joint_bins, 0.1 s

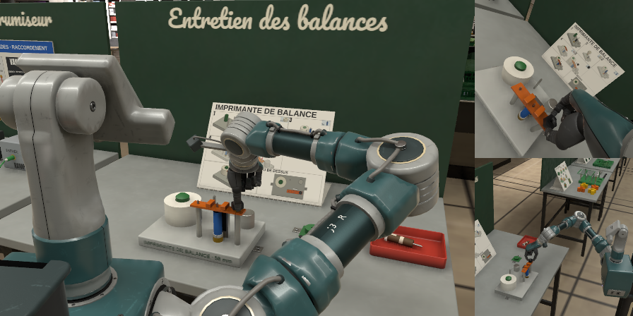R joints 121 45 -110 105 81 -66 60, 582 -119 144, 0 1 -100, 100 6 0, 13, tips 14 28 124, 16 66 125, 7 44 68, -10 40 61, -21 40 55. Torso joints 558. Base. Camera -319 -221 572, 94 11 -33, 11 -99 0

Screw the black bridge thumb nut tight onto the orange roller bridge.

129 115 125 123 129 106 169 0 128 128 128 128 128 128 128 128 127 128 128 128 128 128 127 128 128 128 128
